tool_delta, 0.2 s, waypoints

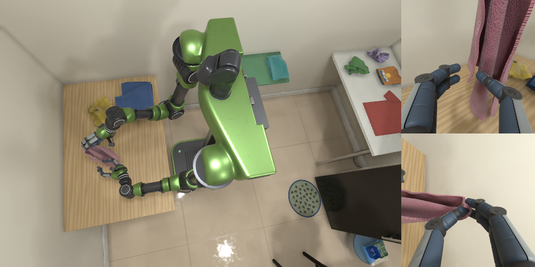R -469 1056 236, -79 24 -56, -19 -97 -14, 0, tips 0 -7 145, 12 3 146, -12 4 147. L -458 1276 176, -90 24 37, 41 11 91, 28, tips 0 23 146, 12 -22 147, -12 -22 147. Base. Camera 1524, 8 95 29, 100 -9 0

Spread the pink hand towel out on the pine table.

R500500500499500500501t500531479i500476486m500473484 L499499522501500500499t500500500i500500500m500500500 B500499500
